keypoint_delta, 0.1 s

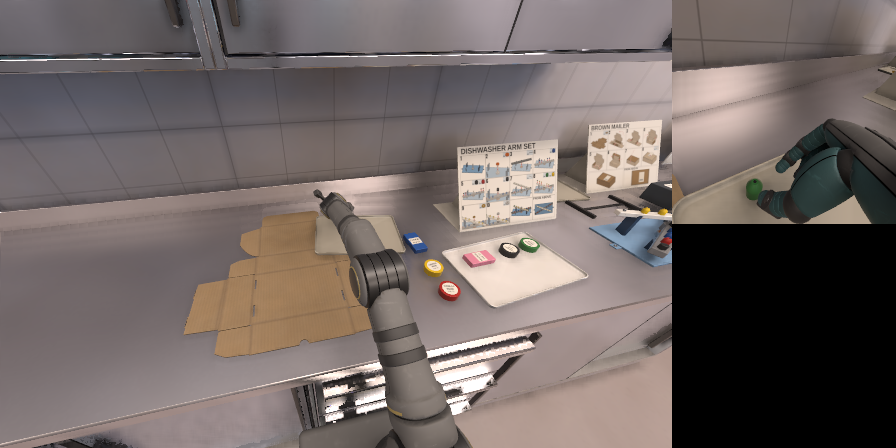R 10 524 736, -34 82 46, 81 0 59, 13, tips 13 21 104, 13 58 106, 5 36 62. Base. Camera 564, 0 61 80, 100 0 0

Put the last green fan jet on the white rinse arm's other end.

R490517515495499497502499503t500500500i500500500m500500499 B500500500
